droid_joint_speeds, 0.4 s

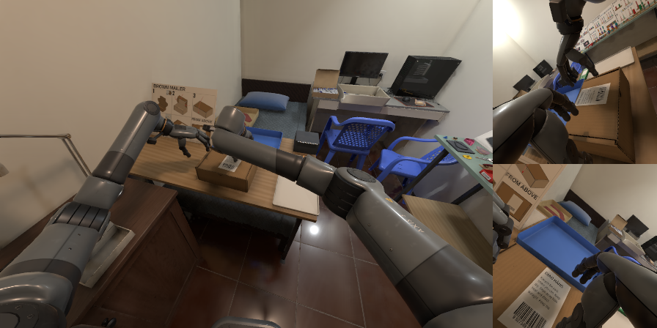R joints 75 13 -63 71 35 -88 81, 674 85 133, 0 0 -100, 97 -23 0, 75, tips 17 1 124, 28 94 125, 6 93 125, -17 93 121. L joints 42 44 -9 78 86 -82 -49, 667 262 131, 10 -19 -98, -40 89 -21, 66, tips 17 -6 123, 27 -88 125, 6 -89 125, -16 -88 121. Torso joints 623. Base. Head 5 42. Camera 134 8 554, 74 7 -67, 9 -100 0

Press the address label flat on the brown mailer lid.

[-0.35, 0.71, -0.03, 1.17, -0.42, -0.23, 0.24, 0.17, 0.000, 0.000, 0.000, 0.000, 0.000, 0.000, 0.000, 0.000, 0.000, 0.000, 0.000, 0.000, -0.11, 0.17, 0.39, -0.15, 0.19, 0.05, -0.06, 0.16, 0.000, 0.005, 0.000, 0.000, -0.006, 0.000, 0.000, -0.005, 0.000, 0.000, -0.005, 0.000, 0.002, 0.000, 0.000, 0.000, 0.00, 0.00]
